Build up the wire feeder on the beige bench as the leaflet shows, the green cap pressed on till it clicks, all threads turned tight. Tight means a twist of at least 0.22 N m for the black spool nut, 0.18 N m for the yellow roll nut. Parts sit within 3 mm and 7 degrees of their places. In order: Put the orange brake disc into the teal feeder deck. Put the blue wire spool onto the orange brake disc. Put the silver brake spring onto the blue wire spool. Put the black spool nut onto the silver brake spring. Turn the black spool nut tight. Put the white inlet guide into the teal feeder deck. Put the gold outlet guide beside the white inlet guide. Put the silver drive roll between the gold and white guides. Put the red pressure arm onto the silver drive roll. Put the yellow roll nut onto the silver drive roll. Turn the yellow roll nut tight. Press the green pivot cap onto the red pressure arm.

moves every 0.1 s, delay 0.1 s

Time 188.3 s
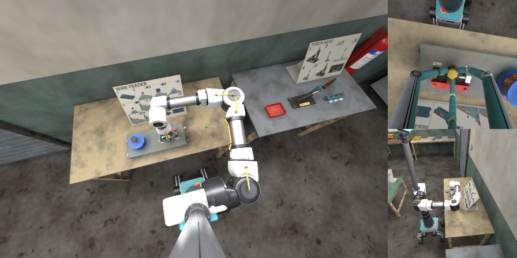C569 R458721320500600500404500528023t500481700i516508700m485510700e544641339

R500499499500568500500t500518494i481491492m518487492
R500499499500570500500t500526490i471486487m529480486
R500499499500571500500t500526489i469484485m531478484
R500499499500571500500m530477485e501492499
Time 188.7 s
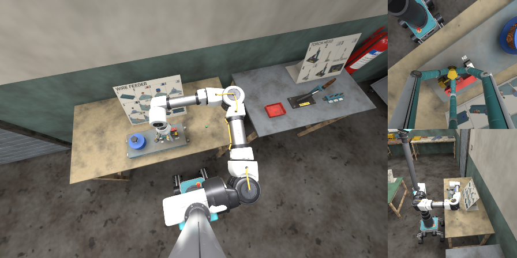C569 R458721320500600500453500588019t500485699i514507699m487511699e544639339

R500498499500572500500t500525490i469485485m529476485
R500498499500572500500
R500498499500571500500
R500498499500571500500m528475485
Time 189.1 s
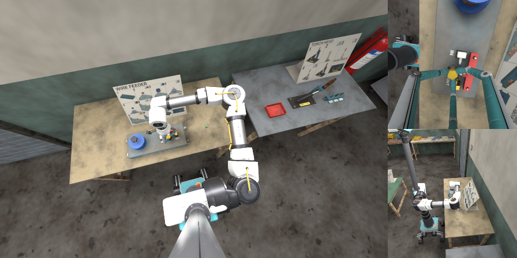C569 R458721320500600500534500594019t500485699i514507699m487511699e544636338

R500498499500571500500e500490498
R500498498500571500500i468486486m528474485
R500498498500571500500
R500498498500571500500
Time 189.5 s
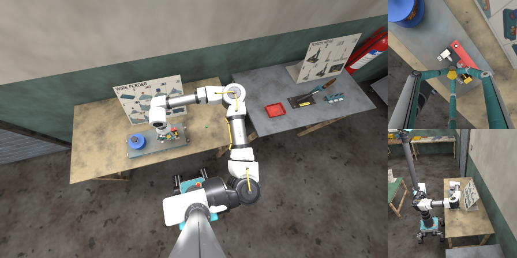C569 R458721321500600500593500538019t500484699i513508699m486510699e544633337

R500498498500571500500e499491498
R500498497500571500500
R500498497500572500500
R499498497500572500500e499488497
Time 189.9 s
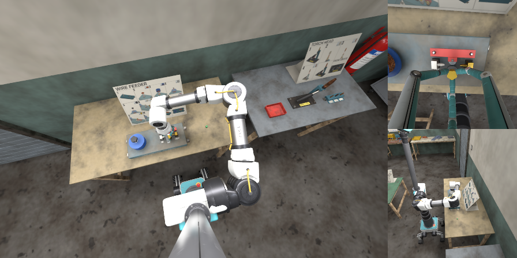C569 R459721320500600500590500457019t500484699i513508699m485509699e544630336

R499498497500571500500
R498498497500571500500
R498498497500571500500e498485496
R498498498500571500500i471485486
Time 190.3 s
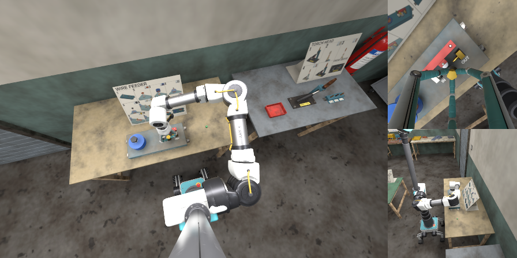C569 R458721320500600500528500404019t500484699i512508699m485509700e543625335

R498498498500571500500
R498499498500571500500
R498498499500571500500
R498498499501571500500e496482493
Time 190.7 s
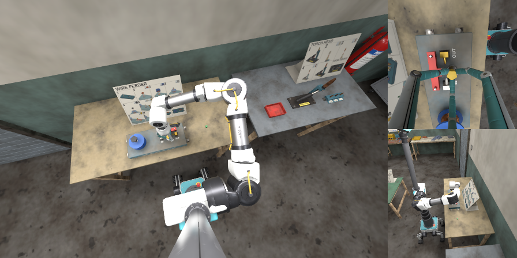C569 R458722320500600500457500410019t500484699i512508699m485509700e541622334

R498498499501570500500
R498498500500561500500
R499498500500548500500
R499498500500530500500
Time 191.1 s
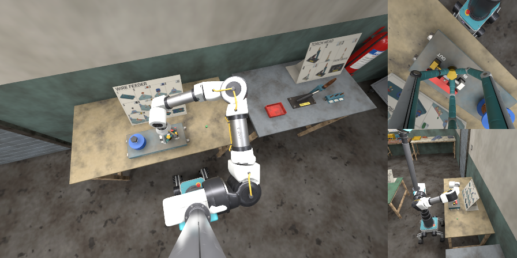C569 R458721320500600500404500471019t500484699i512508699m485509700e540614331

hold
hold
hold
Rt500525491i472484486m529475484
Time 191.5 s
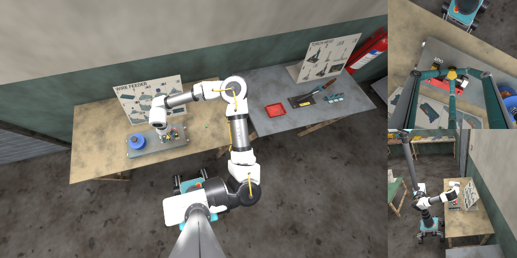C569 R458721320500600500401500484019t500484699i512508699m485509700e539613331

hold
Rt500513496i485492494m515487493
R499498500500499500500t500501500i500501500m500500501
Rt500499500i501501500m499501500
R499499500500498500500t500499500i501501500m499501500
R499499500500486500500t500499499i501501499m498500499
R499499499500464500500t500498500i501501500m498501500
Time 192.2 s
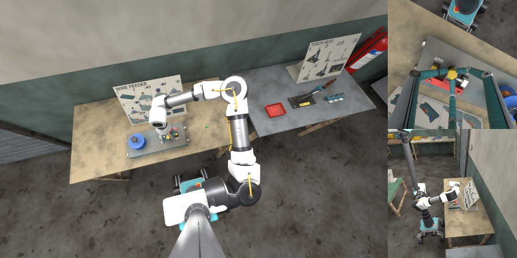C569 R458721320500600500402500480025t500481699i515510699m483510700e540614331

R500499499500444500500t500494500i506503500m496502500
R500500499500432500500t500493500e505517507
R500499499500428500500t500496500
R499499499501427500500t500500501i501500500
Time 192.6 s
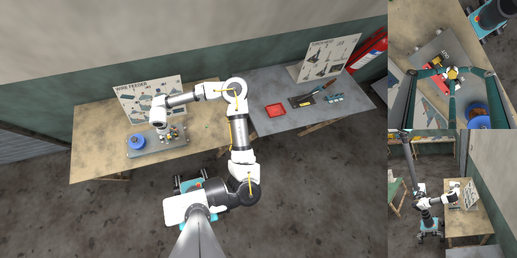C569 R458721320500600500439499421037t500474699i521512699m479512700e541619333

R499499498501427500500t500501500
R499499499501427500500t500501500
R500499498500427500500
R500499499500426500500e502513504
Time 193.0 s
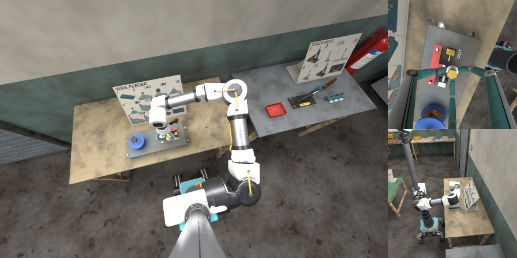C569 R458721320500600500510500400036t500475700i521512699m479512700e543623334

R499499499500426500500
R499499499501426500500
R499500499501427500500
R500500499501427500500
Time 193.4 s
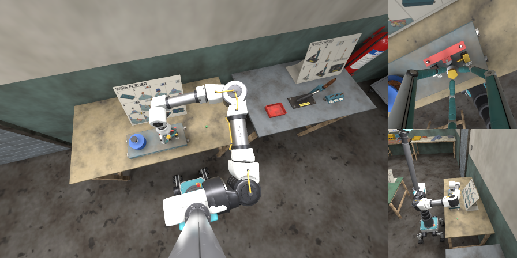C569 R458721320500600500582500443036t500476700i521512699m479512700e543628336

R499499499500427500500
R499499498500426500500e501510502
R499499499500426500500
R500499499500426500500
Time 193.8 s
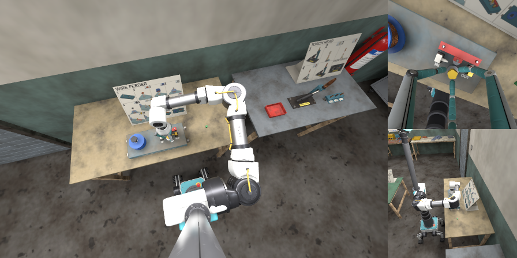C569 R458721320500600500594500535036t500476700i521512699m479512700e544633337

R500499499500427500500
R499499499500427500500
R499499499500440500500
R499499498500462500500
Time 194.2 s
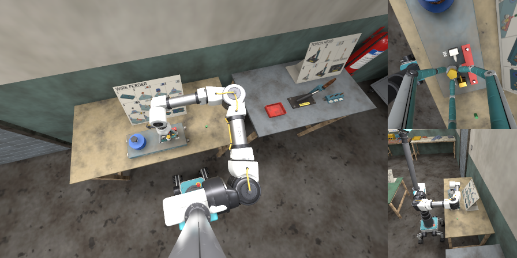C569 R458721320500600500537500593036t500476700i521512699m479512700e544637338

hold
hold
hold
hold
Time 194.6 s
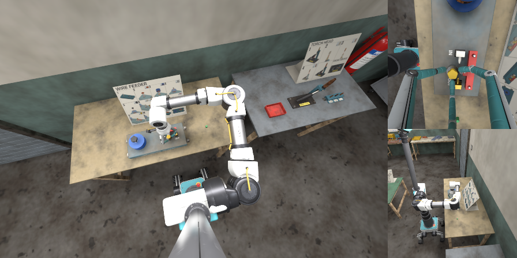C569 R458721320500600500523500597036t500476700i521512699m479512700e544638338

Rt500503500i498499500m503498500
Rt500505500i496498500m505497500
Rt500505500i496498500m505497500
Rt500505500i496498500m505497500
Rt500505500i496498500m505497500
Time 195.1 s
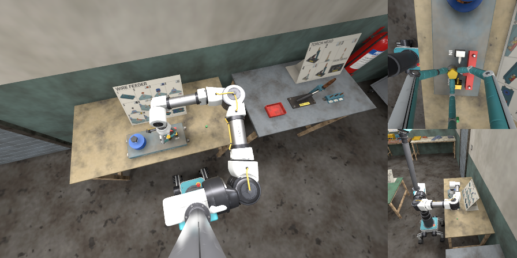C569 R458721320500600500523500597025t500482700i517510699m484509700e544638338

Rt500505500i496498500m501500500
Rt500505498i494497498m507496497
Rt500514495i483490493m519489492
Rt500517493i478487490m525486489
Rm524487490
R499499499501504500500
R499499499501523500500e500493499
